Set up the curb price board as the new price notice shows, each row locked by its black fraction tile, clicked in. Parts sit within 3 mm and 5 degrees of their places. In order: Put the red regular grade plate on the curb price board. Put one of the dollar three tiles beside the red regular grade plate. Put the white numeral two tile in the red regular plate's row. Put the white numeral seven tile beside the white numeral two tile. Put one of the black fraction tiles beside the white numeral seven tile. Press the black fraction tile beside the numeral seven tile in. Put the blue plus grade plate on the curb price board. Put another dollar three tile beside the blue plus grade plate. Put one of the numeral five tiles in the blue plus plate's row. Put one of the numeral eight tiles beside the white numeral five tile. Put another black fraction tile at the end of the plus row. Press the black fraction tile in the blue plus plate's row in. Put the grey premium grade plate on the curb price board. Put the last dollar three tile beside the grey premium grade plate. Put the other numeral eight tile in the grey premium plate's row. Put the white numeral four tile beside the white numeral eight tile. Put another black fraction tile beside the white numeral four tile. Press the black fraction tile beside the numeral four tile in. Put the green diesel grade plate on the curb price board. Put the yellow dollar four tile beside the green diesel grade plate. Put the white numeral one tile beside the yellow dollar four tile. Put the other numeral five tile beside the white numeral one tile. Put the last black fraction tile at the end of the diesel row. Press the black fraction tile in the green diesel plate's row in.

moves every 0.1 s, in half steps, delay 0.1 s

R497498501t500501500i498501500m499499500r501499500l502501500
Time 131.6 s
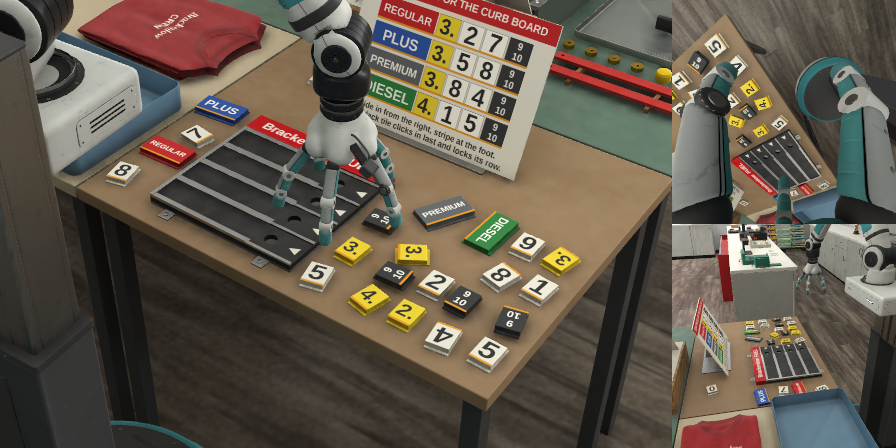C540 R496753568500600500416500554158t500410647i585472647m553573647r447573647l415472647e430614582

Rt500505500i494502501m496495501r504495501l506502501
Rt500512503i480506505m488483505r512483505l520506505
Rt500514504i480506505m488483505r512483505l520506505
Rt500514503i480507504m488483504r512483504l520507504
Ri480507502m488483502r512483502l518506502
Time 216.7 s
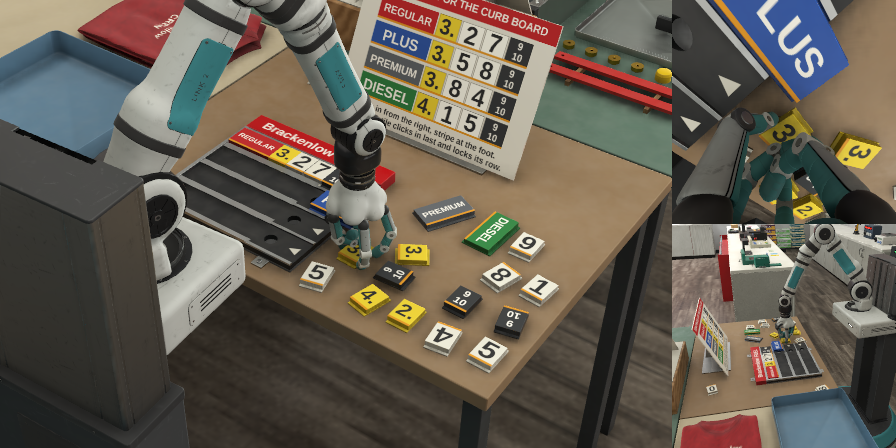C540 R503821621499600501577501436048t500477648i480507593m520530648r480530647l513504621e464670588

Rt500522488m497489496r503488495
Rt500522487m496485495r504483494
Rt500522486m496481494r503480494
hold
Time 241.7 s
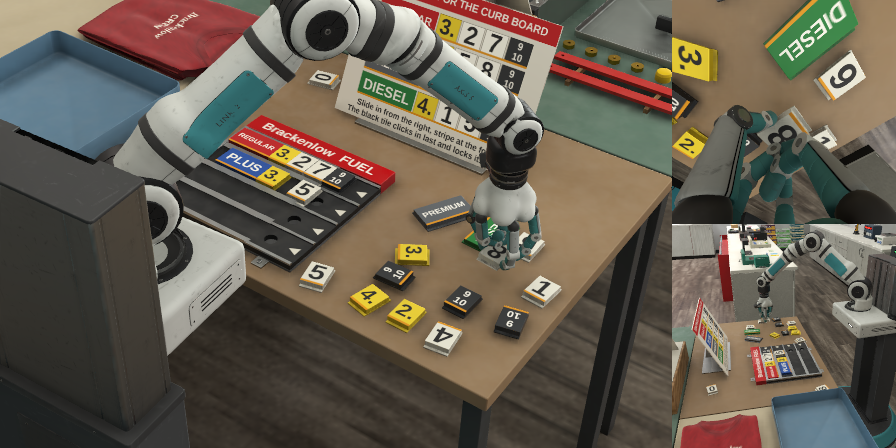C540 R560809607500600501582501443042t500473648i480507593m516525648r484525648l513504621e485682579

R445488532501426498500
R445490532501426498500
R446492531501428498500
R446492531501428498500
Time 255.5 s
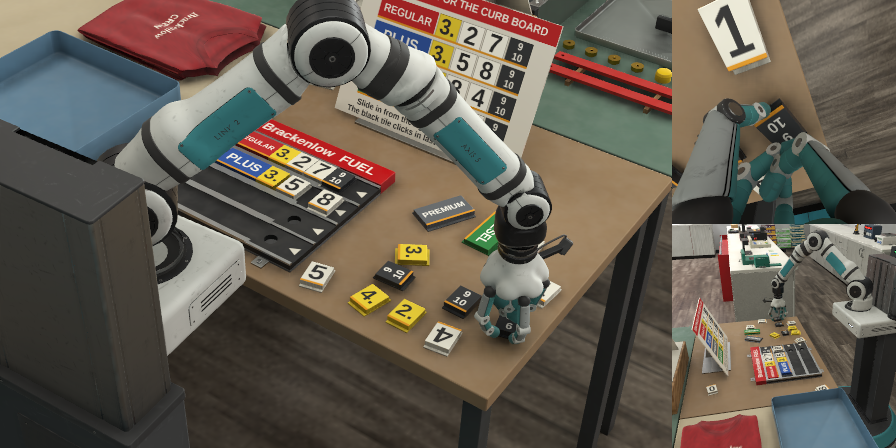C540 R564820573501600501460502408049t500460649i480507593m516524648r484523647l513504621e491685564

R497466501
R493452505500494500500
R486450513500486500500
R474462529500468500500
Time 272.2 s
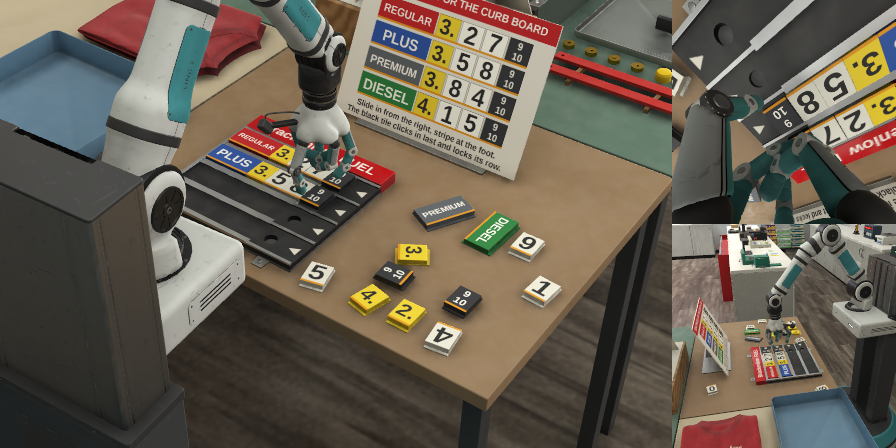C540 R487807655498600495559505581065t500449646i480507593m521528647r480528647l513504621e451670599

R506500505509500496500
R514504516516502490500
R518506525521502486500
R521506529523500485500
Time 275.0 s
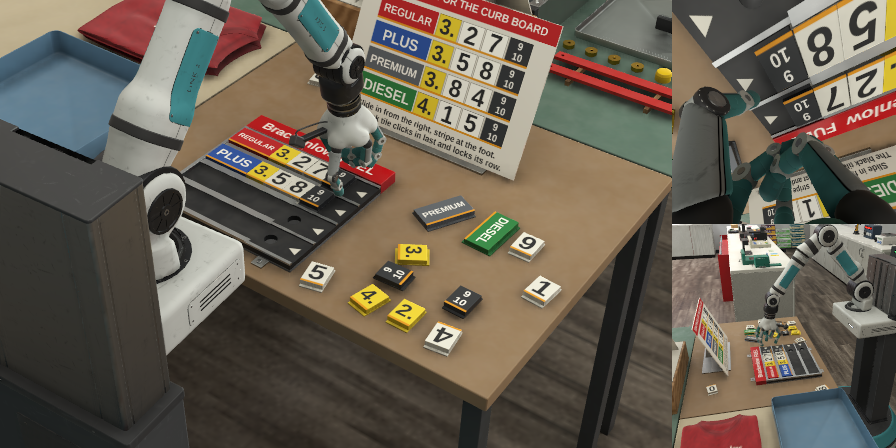C540 R505808661510599513538484591068t500444646i480507593m521528647r480528647l513504621e457672598

R629498477484428501500t500502500
R627508476483428502500
R619518478485432503500
R594524483489446503500
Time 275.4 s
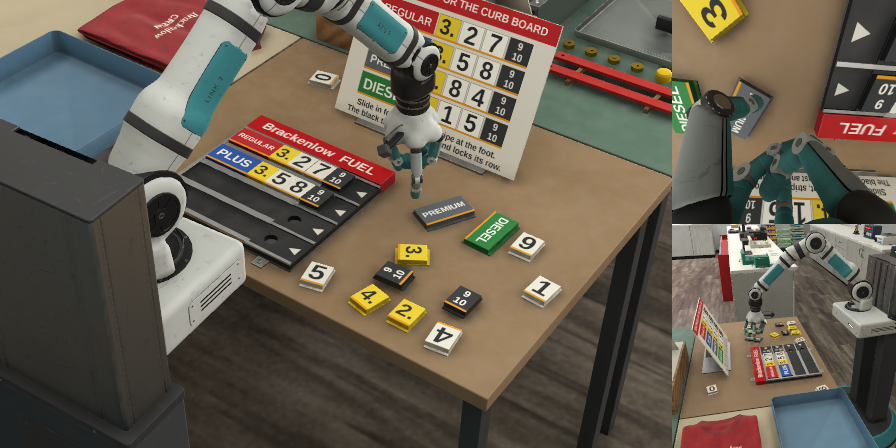C540 R536809656502600503481498598065t500449647i480507593m521528647r480528647l513504621e476686601

R563526487495464502500
R533520492498480499500
R511514497
R501506498
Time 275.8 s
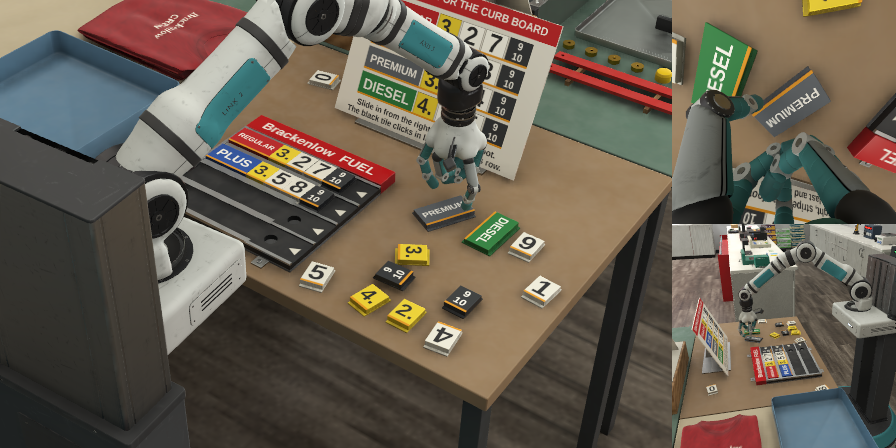C540 R548814654500600499458501591065t500449647i480507593m521528647r480528647l513504621e482693602

R498500499500500500500
hold
hold
hold
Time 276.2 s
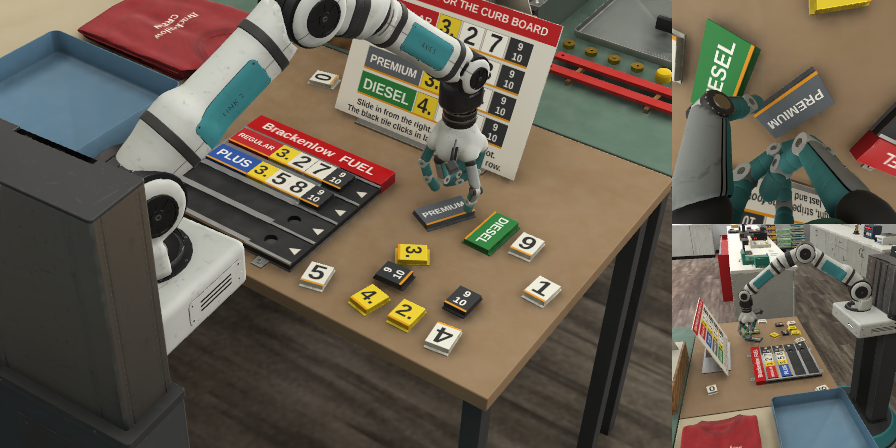C540 R548814654500600499458501591065t500449647i480507593m521528647r480528647l513504621e482694602

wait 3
R498498499
hold
hold
R499510497
R499522497
R498528499
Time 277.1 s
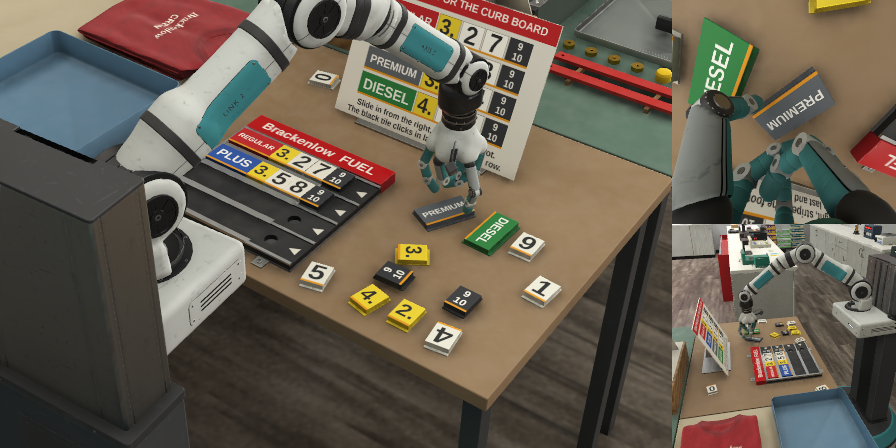C540 R548817654500600499458501591065t500449647i480507593m521528647r480528647l513504621e483695603

R500526500
R499518497
R499508497
hold
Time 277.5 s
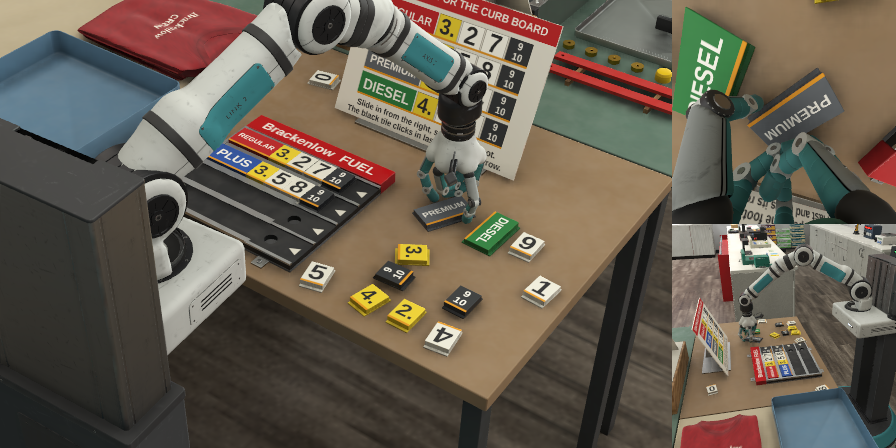C540 R548821654500600499458501591065t500449647i480507593m521528647r480528647l513504621e484697603

R498500499
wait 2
Rt500510500m497496500r503495500
Rt500507502
Rt500507502m497496500
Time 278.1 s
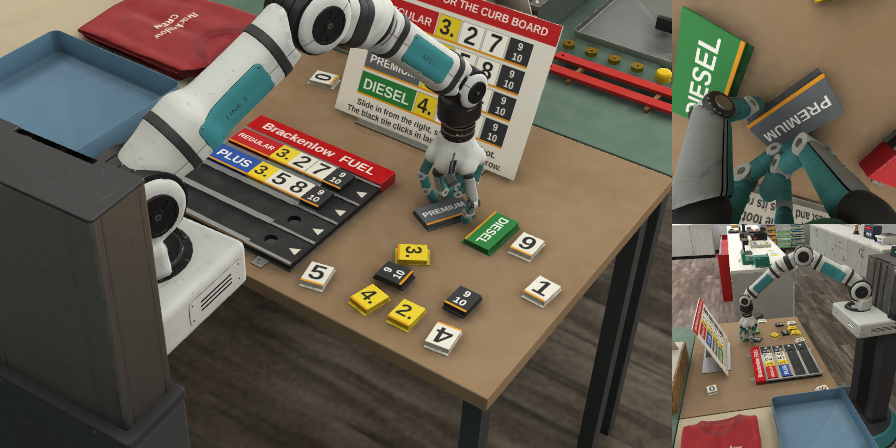C540 R548821654500600499458501591056t500455647i480507593m519526647r482525647l513504621e484697603

Rt500508501
Rt500510499
Rt500510498r501498499
Rm499497499r502496498
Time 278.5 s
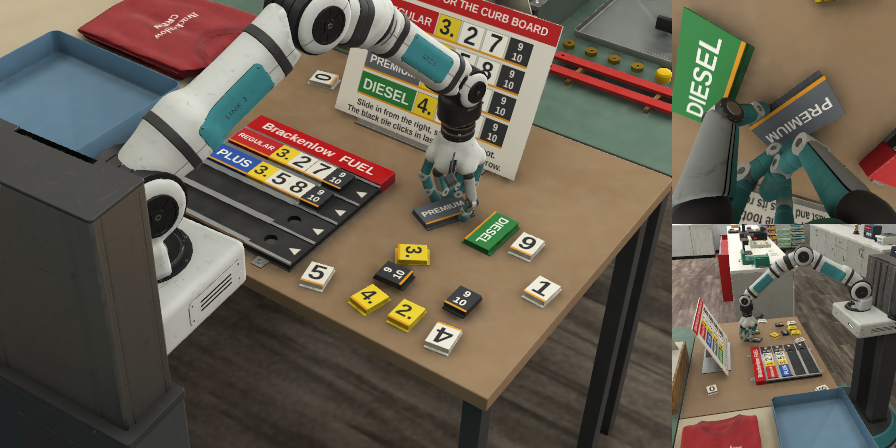C540 R548821654500600499458501591052t500460649i480507593m517525647r482526648l513504621e484697603

Rm498495498r502494497
Rm498492497r503491497
Rm498491497r502491497
Rm498490497r501490497
hold
R499496497
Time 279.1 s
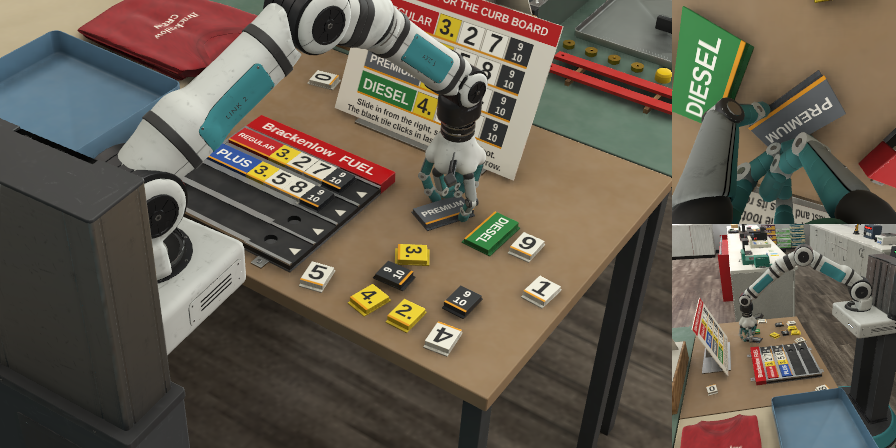C540 R548821654500600499458501591051t500459649i480507593m517524647r482524647l513504621e484697604

R501480498
R498462499
R489446494501504498500
R474442489501512498500
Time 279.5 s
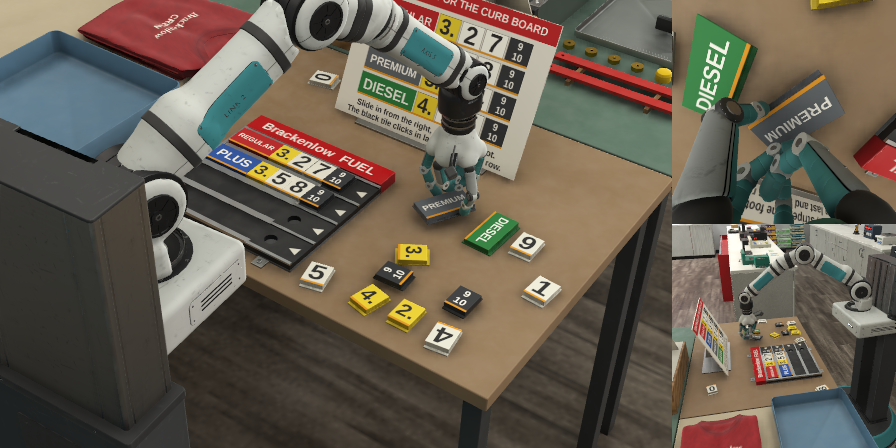C540 R548816654500600499458501591051t500458649i480507593m517523647r482524647l513504621e483695603

R447452477501530498500
R416470463501546498500
R393482454503558499500
R384488451505564498500
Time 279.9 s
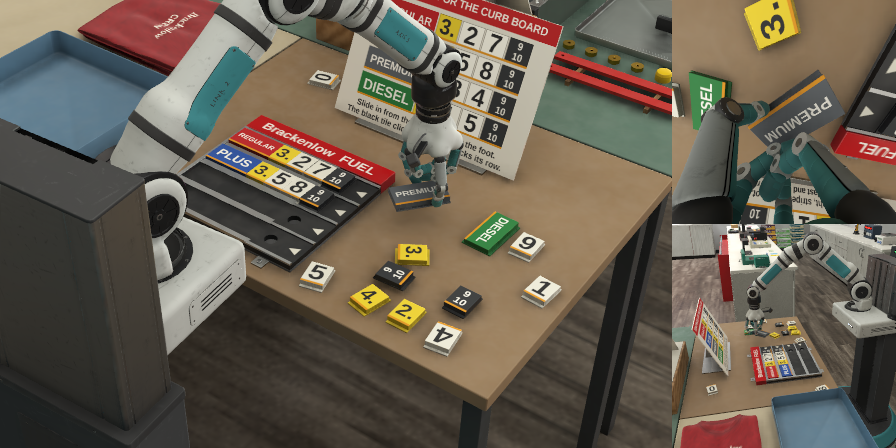C540 R531807647502600500489500599051t500458649i480507593m517523647r482524647l513504621e471678596

R380496449505566498500
R383504448504566500500
R388512451504562502500
R397516456504558502500
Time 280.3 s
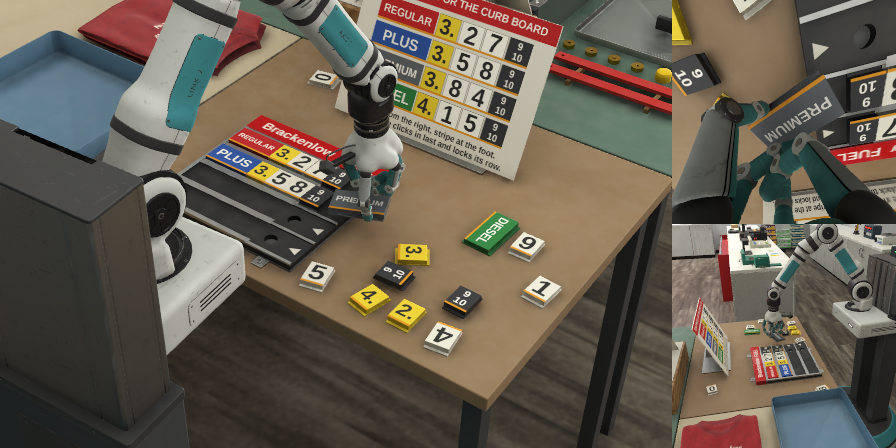C540 R505808636504600503537496593051t500458649i480507593m517523647r482524647l513504621e457667589

R421518466504544502500
R448516475504528502500
R475512487502516501500
R492508494
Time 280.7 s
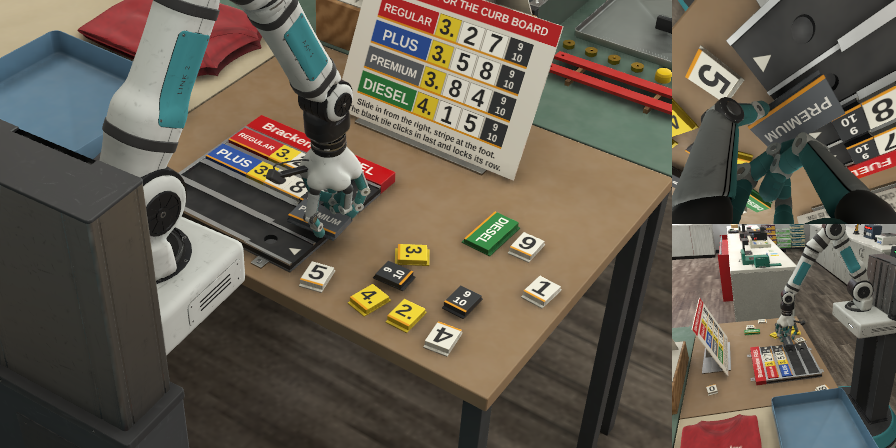C540 R493812631505600504559494581051t500458649i480507593m517523647r482523647l513504621e452664587

hold
hold
hold
R502506501499498502500
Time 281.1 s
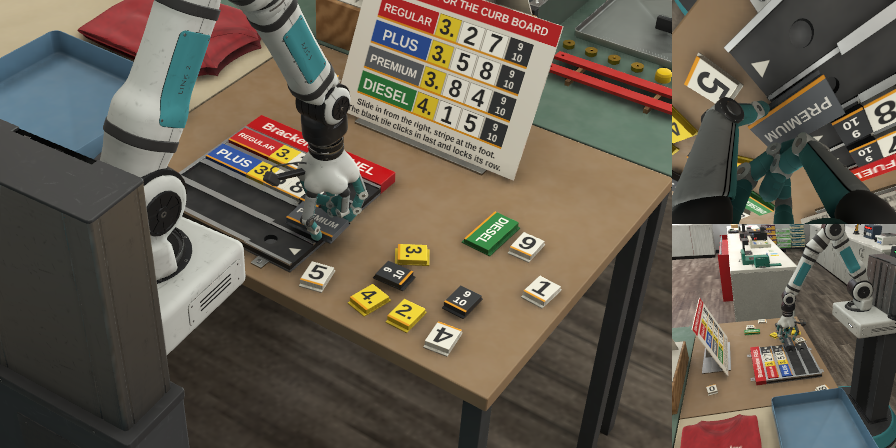C540 R492813631505600504559494581051t500458649i480507593m517523647r482523647l513504621e453664587

R503512504498498504500
R503514504
R502510501
R499506497
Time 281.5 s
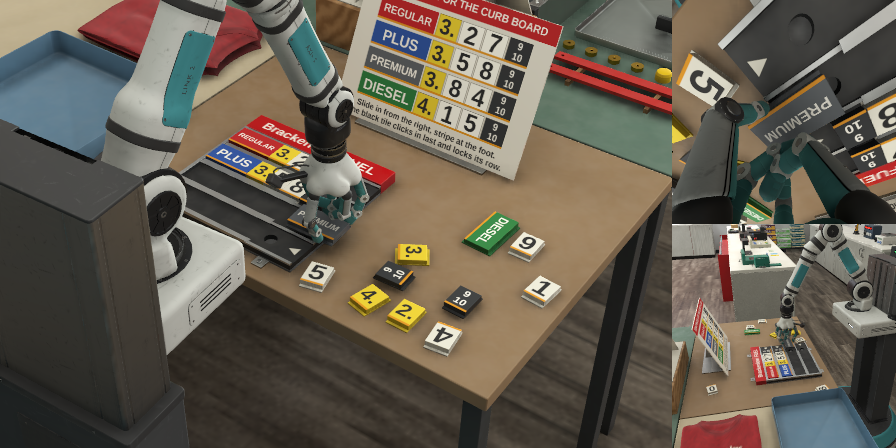C540 R493816632503600503558496581051t500458649i480507593m517523647r482523647l513504621e455666590

hold
R497500496500496500500
R496500495500494500500
R497502496498498504500
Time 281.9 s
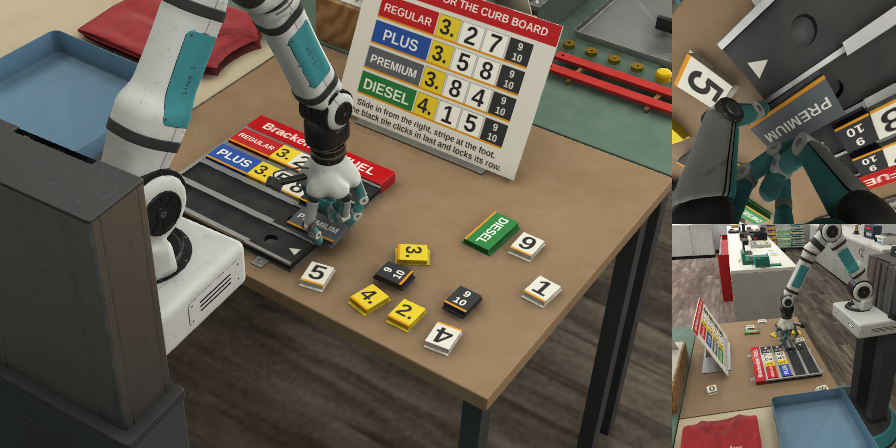C540 R492816631503600503556496582051t500459649i480507593m516524647r481523647l513504621e455667590

R500502496495500506500
hold
R499500497
Rm501499500r503500500
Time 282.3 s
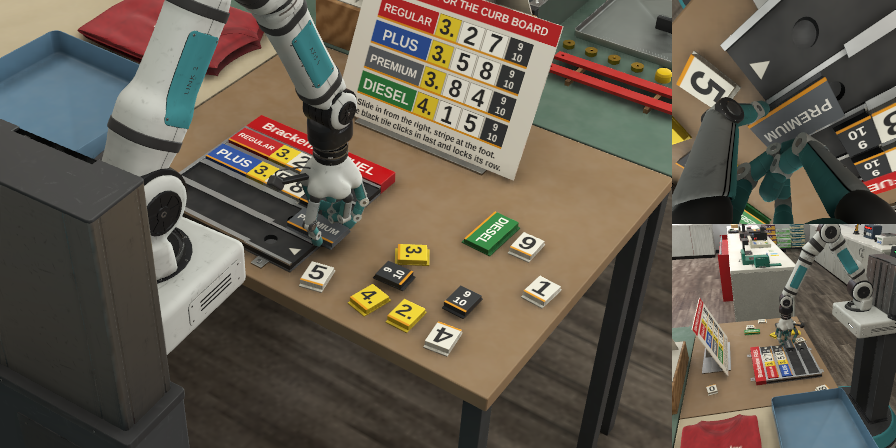C540 R492817631501600500557499582051t500459649i480507593m516524647r481523647l513504621e456667591

Rm502498499r505500499
Rt500492499m504502499r499504499
Rm505501499r497502499
Rt500490500m505501499r494500499
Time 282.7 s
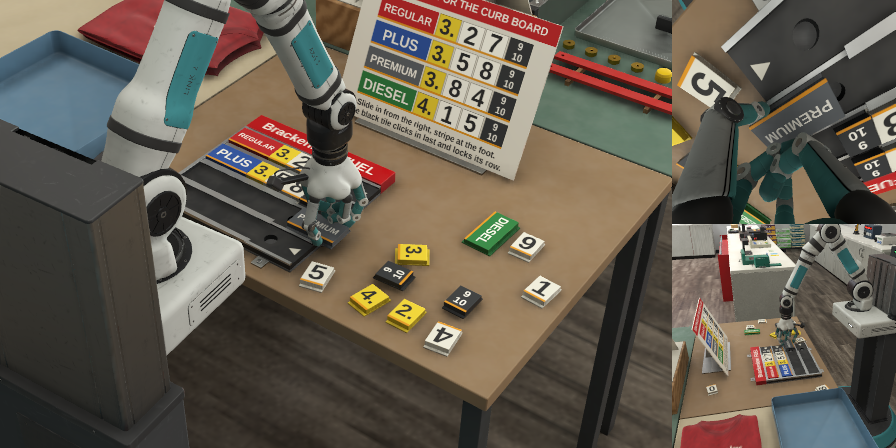C540 R492817631501600500557499582057t500454648i480507593m519526646r482526646l513504621e456668591

Rt500497499m503504500r495503500
Rt500503499r498503500
Rt500506499
hold
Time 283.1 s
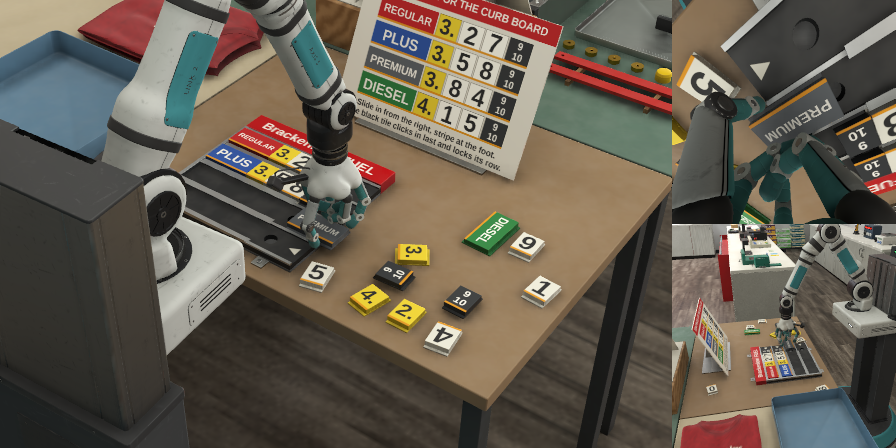C540 R492817631501600500556499583064t500453647i480507593m522529646r478528646l513504621e456667591

Rr500501500
hold
hold
Rt500501499
hold
Rt500501500
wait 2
R502488496
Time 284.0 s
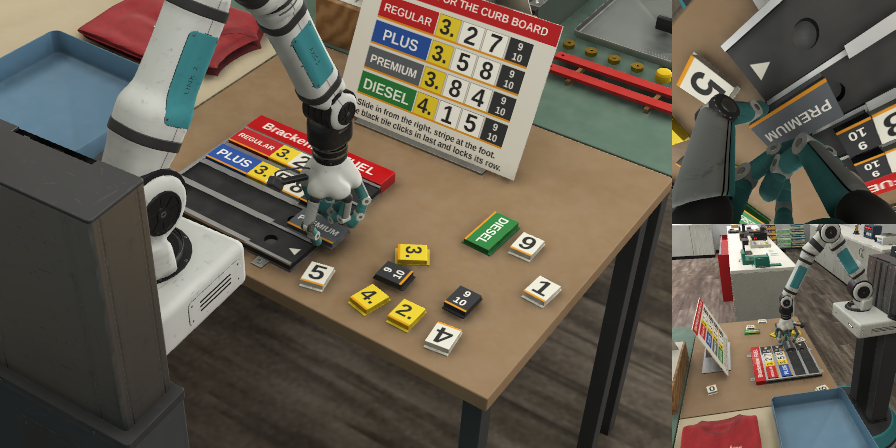C540 R492817631501600500556499583061t500457647i480507593m522529646r478529646l513504621e456667591

R502476496500502500500
R502468496500506500500
R506466497500514500500
R515476492500534500500
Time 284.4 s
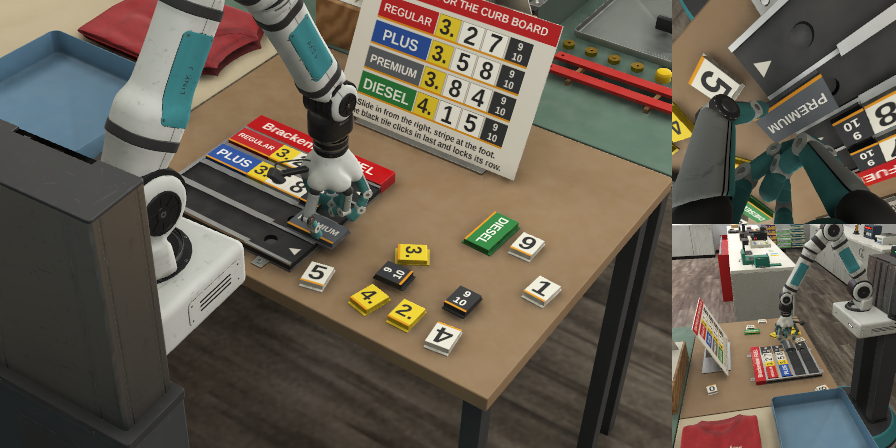C540 R493811631501600500561499579061t500457647i480507593m522529646r478529646l513504621e453665587

R526486489500552500500
R532492485502564501500
R535494484502570501500
R536494483500574500500
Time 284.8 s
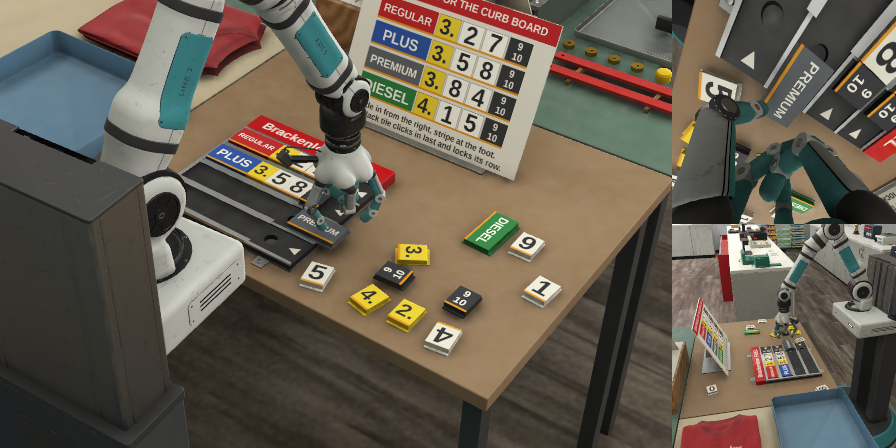C540 R500809628500600501590499544061t500457647i480507593m522529646r478529646l513504621e455665585

R535494484500574500500
R535496484502574501500
R535496484502574501500
R535496484500574500500
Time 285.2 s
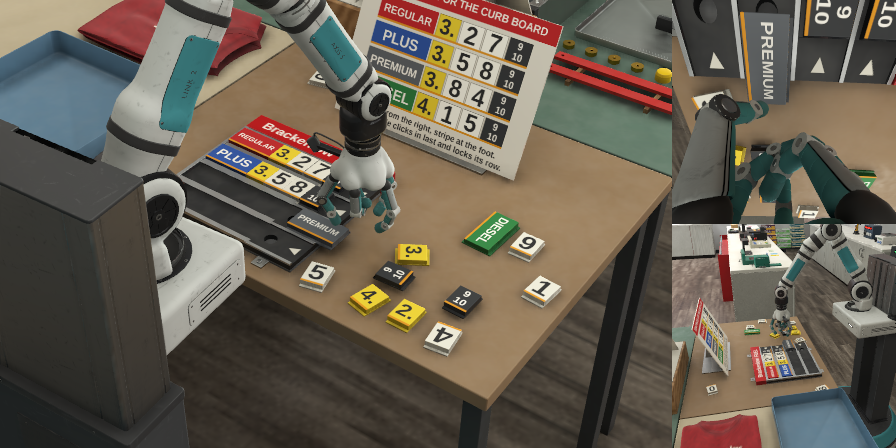C540 R507808625500600501599500489061t500457647i480507593m522529646r478529646l513504621e459666584

R535498484500574500500
R534500482500574500500
R536500483500572500500
R535500484500572500500
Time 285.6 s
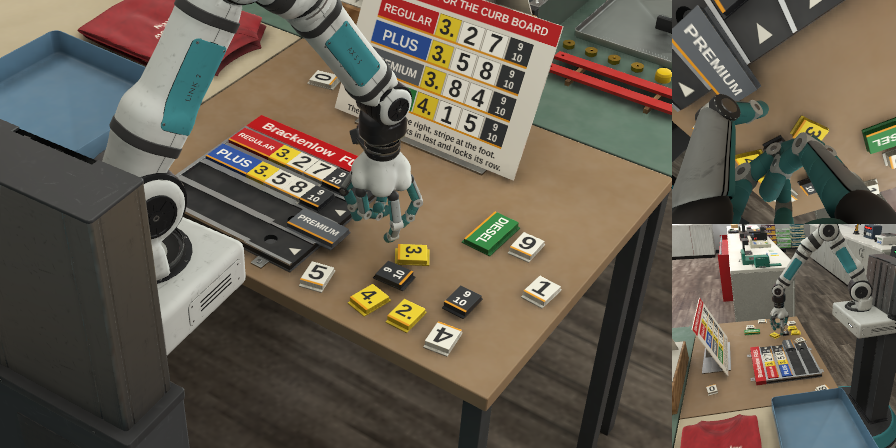C540 R515808622500600501578501438061t500457647i480507593m522529646r478529646l513504621e463667583

R535502484500574500500
R535504484502574501500
R534504486502574501500
R532508485500570500500
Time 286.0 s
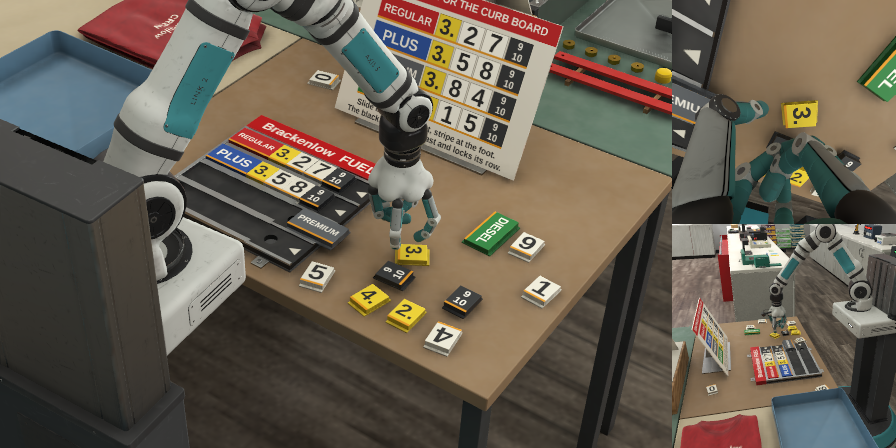C540 R523809619500600502533502406061t500457647i480507593m522529646r478529646l513504621e467669582

R530512486500562500500
R522516489500548500500
R513520493500532500500
R506516497500516500500
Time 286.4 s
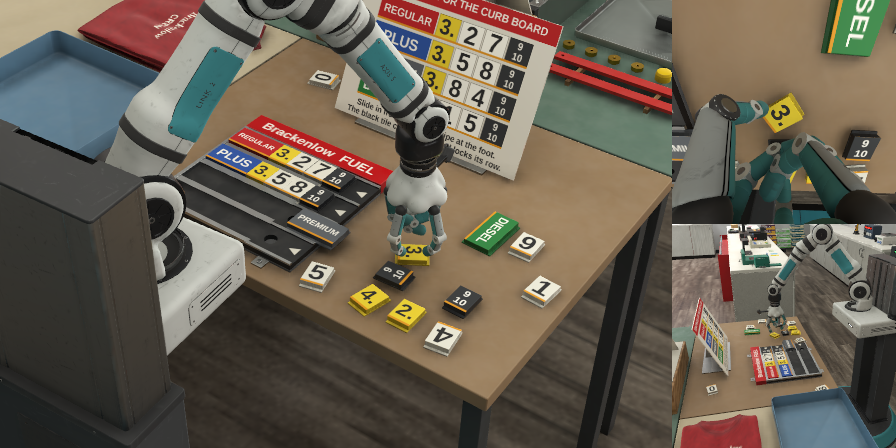C540 R528812617500600502499502400061t500457647i480507593m522529646r478529646l513504621e471672583

R502512496500506500500
hold
R498500499
hold
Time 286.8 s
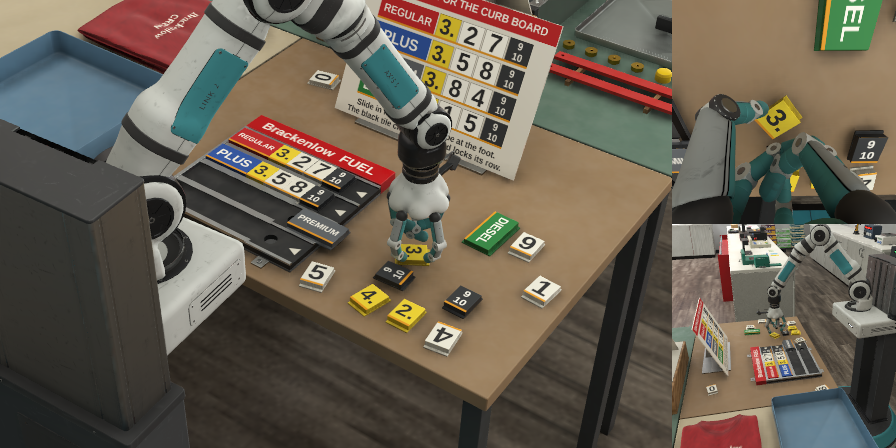C540 R529815617500600502494502400061t500457647i480507593m522529646r478529646l513504621e473673583

hold
Rt500498500m498497501r503497501
hold
Rm497497501
Rm497496500r503495500
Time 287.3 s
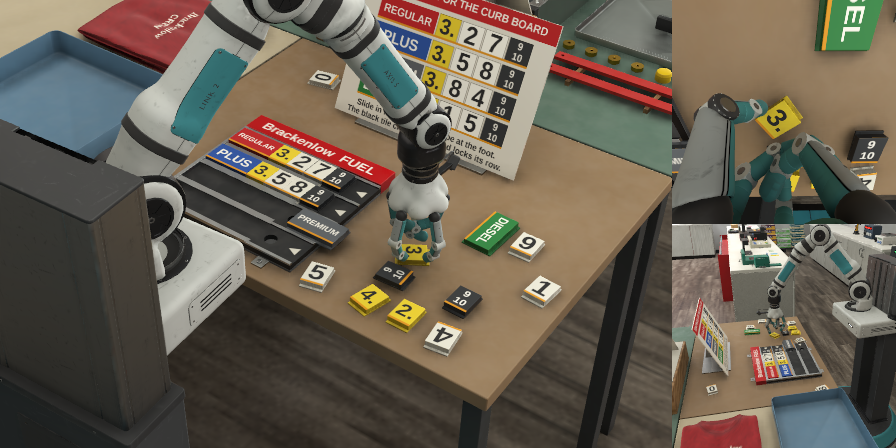C540 R529815617500600502494501400059t500456647i480507593m520527647r480527647l513504621e473673583

Rm497496499r503496499
hold
hold
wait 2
R498510499
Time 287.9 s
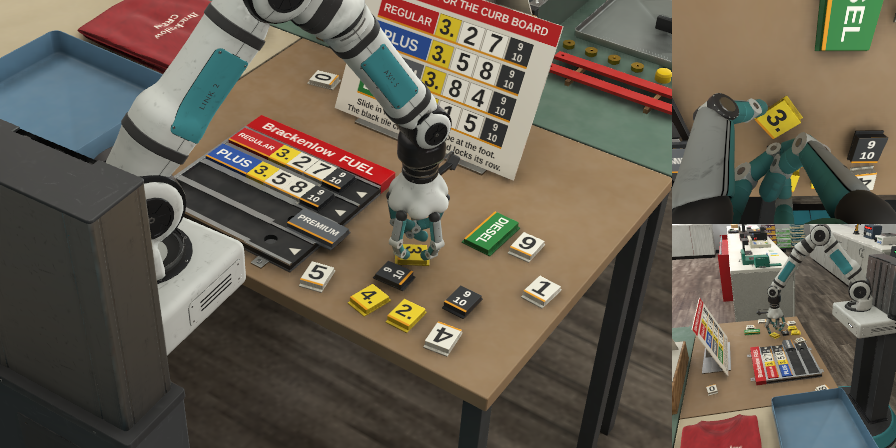C540 R529815617500600502494502400052t500455647i480507593m517523646r483523646l513504621e473673583

R498520499501500498500
R499526502
R498524499
R498516499
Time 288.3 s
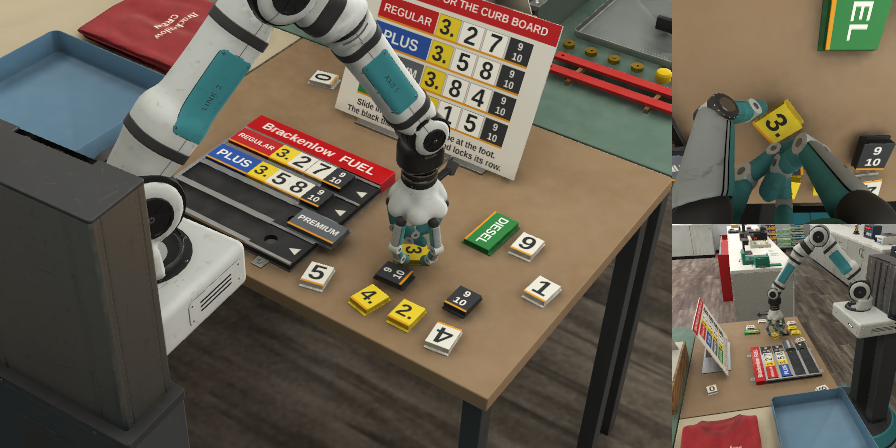C540 R529819617500600502494502400052t500455647i480507593m517523646r483523646l513504621e475676585

R498510499
Rr499501501
Rr499502502
hold
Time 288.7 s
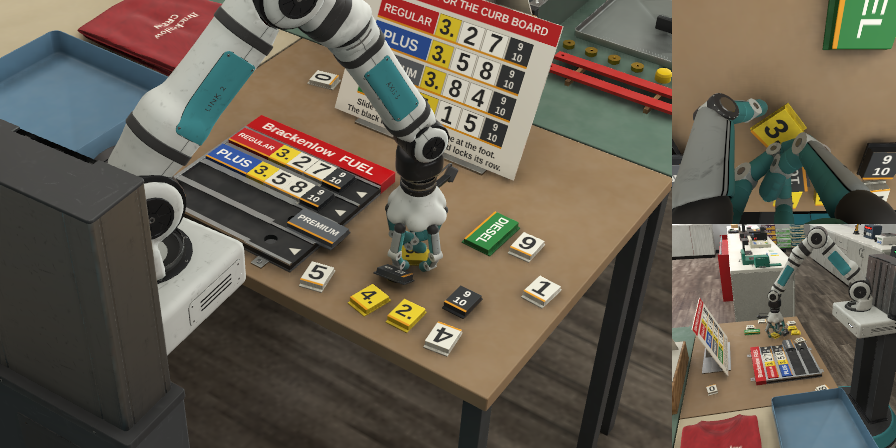C540 R528822617500600502494502400052t500455647i480507593m517523646r483523647l513504621e476677586

hold
Rr500501500
Rr500500499
Rt500518500m497496500
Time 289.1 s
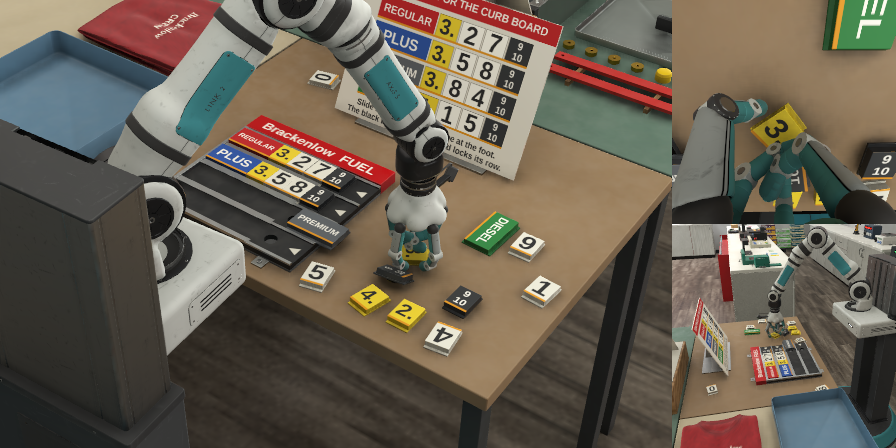C540 R528821617500600502494502400053t500455647i480507593m517523646r483524647l513504621e476677586

Rr503496499
hold
Rt500509499m498497500r503496500
Rt500514496m497494499r504493499
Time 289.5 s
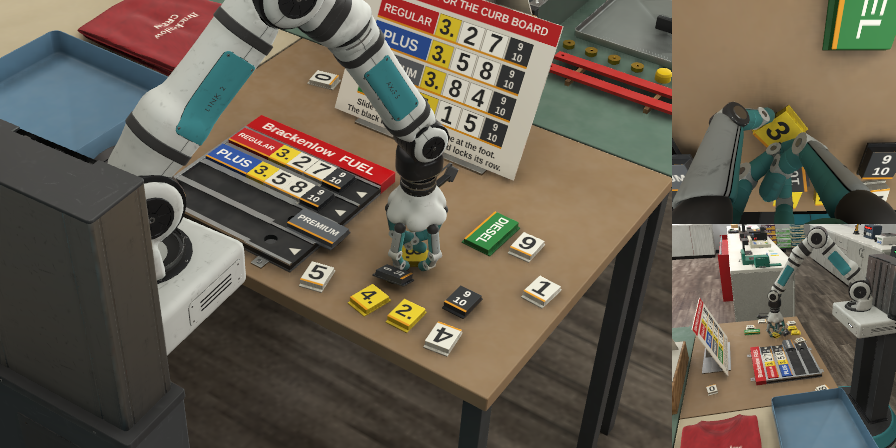C540 R528821617500600502494502400042t500468648i480507593m516522647r484523647l513504621e476677586

Rt500518493m496492498r505490498
Rt500522490m495489496r506486496
Rt500523487m495486494r506484493
Rt500524487m495485493r506482492
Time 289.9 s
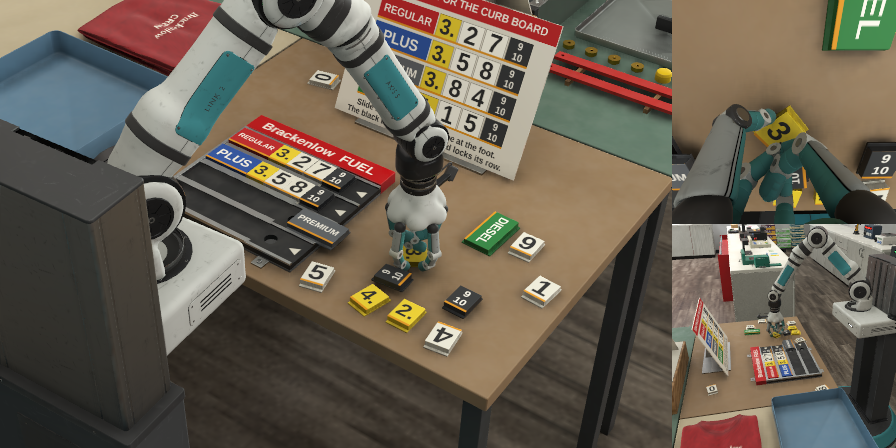C540 R528821617500600502494502400041t500471648i480507593m515523648r485523649l513504621e476677586

hold
hold
R499482497
R499462497
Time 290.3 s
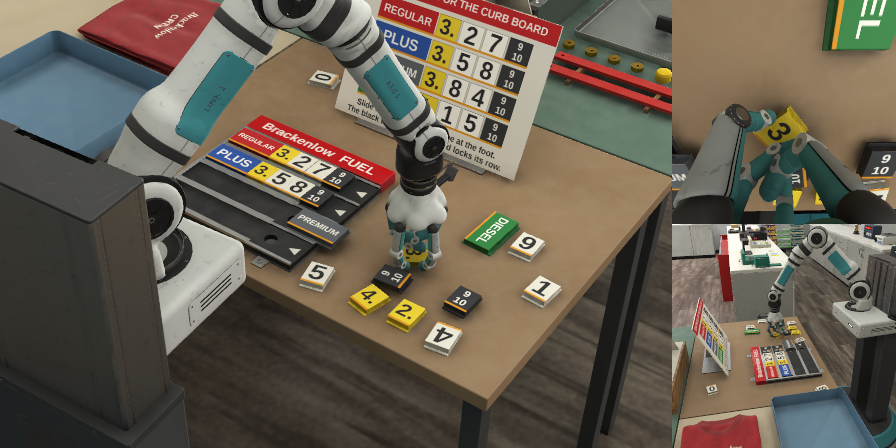C540 R528820617500600502494502400040t500471648i480507593m515523648r485523649l513504621e475676585

R494446499501494498500
R487444500501484498500
R470460500501464498500
R455480504502446496500
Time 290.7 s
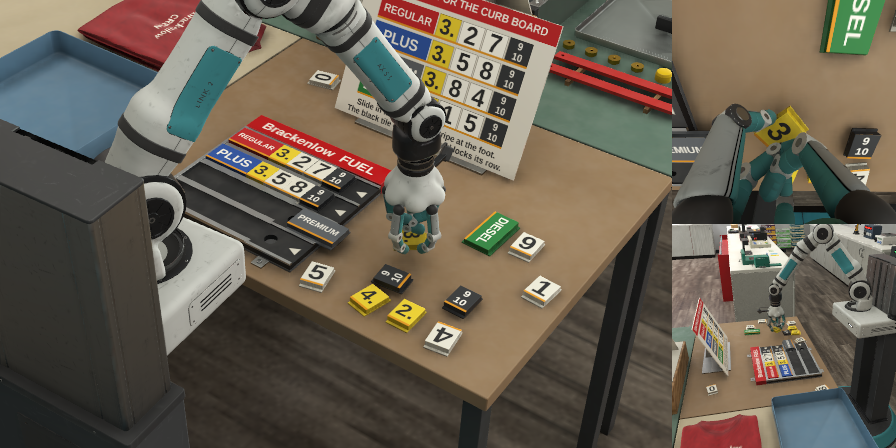C540 R525810617501600503508502400040t500471648i480507593m515523648r485523649l513504621e468670582

R444492505500432496500
R440496503501424494500
R440502503501426494500
R444508503500432496500
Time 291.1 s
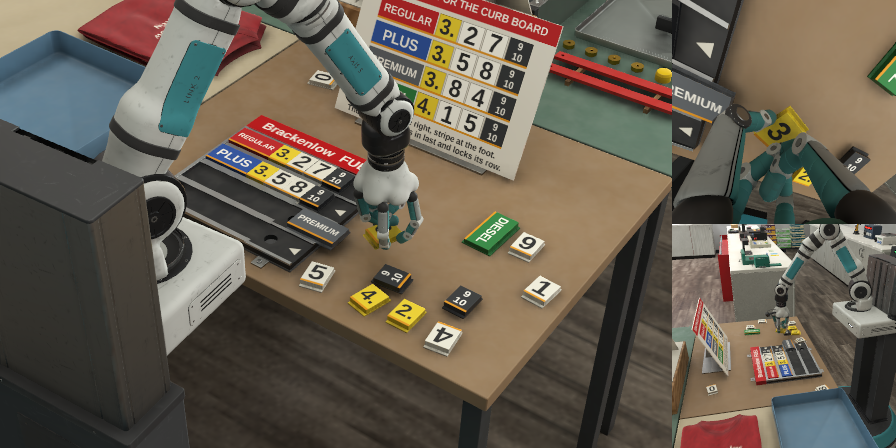C540 R513809618504600504558501419040t500471648i480507593m515523648r485523649l513504621e460665581

R459514501501448498500
R473514500501466498500
R487510500501482498500
R494506499
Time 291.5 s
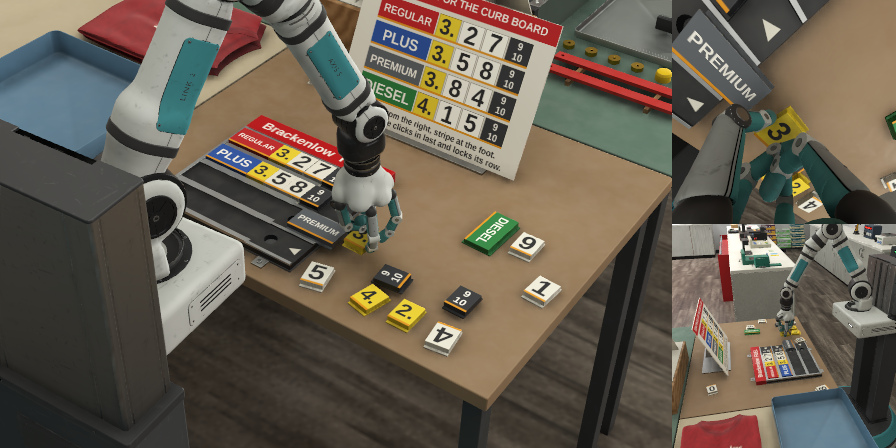C540 R507812619505600506579500438040t500471648i480507593m515523648r485523649l513504621e458665581

hold
R499500497
R501500498500500500500
hold
hold
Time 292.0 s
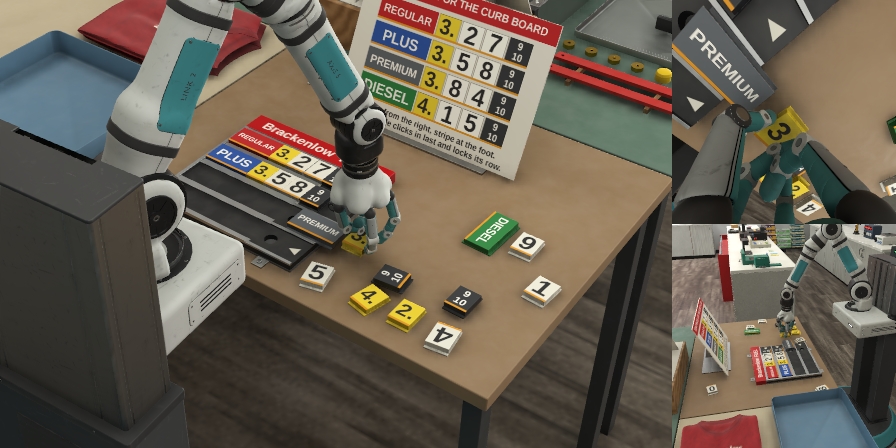C540 R506813619505600506579500439040t500471648i480507593m515523648r485523649l513504621e459665582

R499506497498500499500
R498512499496500500500
R497514501
R496510503
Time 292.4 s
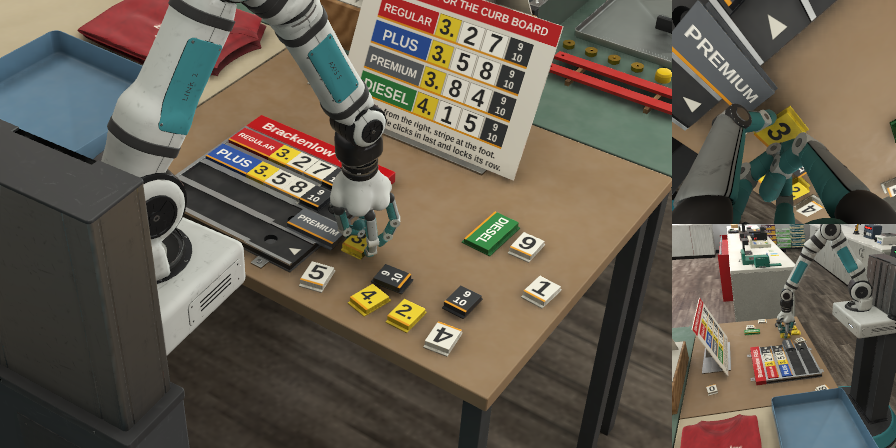C540 R506814619505600504579499439040t500471648i480507593m515523648r485523649l513504621e460666583

R487506507
R480500512
R469498520
R462498525
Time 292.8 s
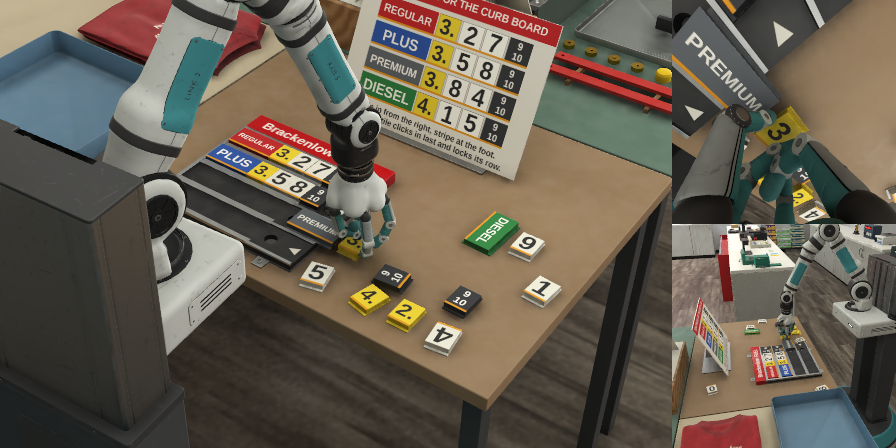C540 R504816621505600504579499439040t500471648i480507593m515523648r485523649l513504621e460667585

R458500528
R458500528
R458498528
R459498526
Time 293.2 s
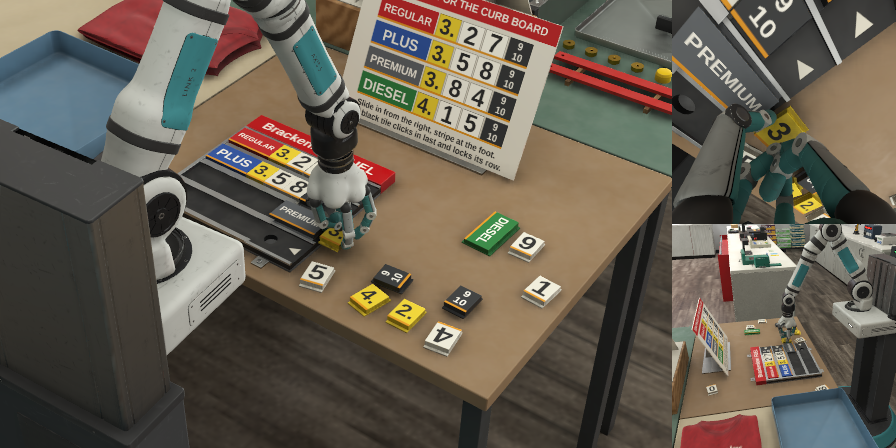C540 R494816628505600503579498439040t500471648i480507593m515523648r485523649l513504621e455666589

R463500524
R467502521
R472500515
R478500509
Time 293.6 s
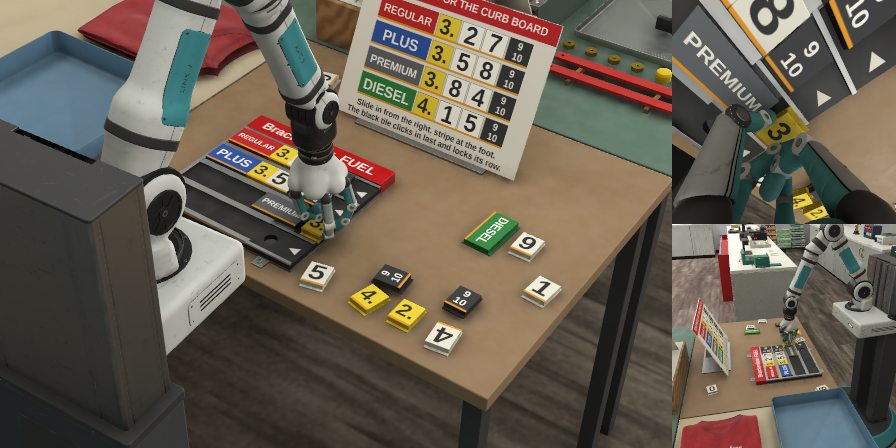C540 R486817634505600504579498439040t500471648i480507593m515523648r485523649l513504621e452666591

R479502510496498503500
R478502516492500507500
R474504520492500507500
R471502521495500504500
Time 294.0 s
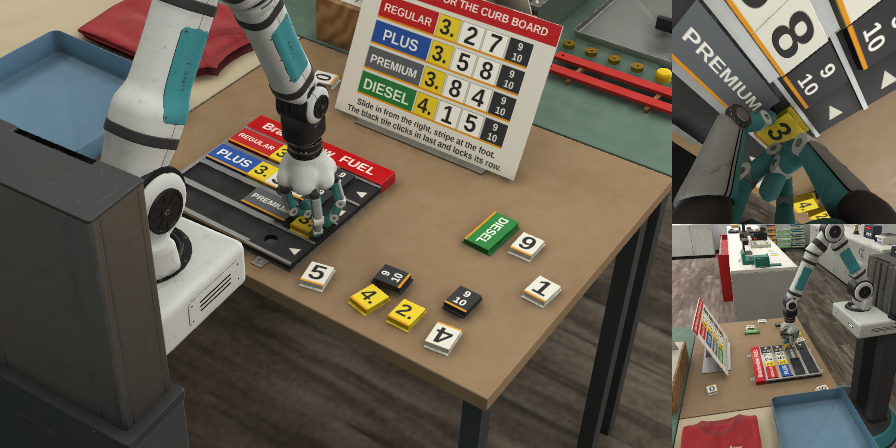C540 R482817636503600501579498439040t500471647i480507593m515523648r485523649l513504621e451667593

R464500526
R460500529
R468500522
R480500512
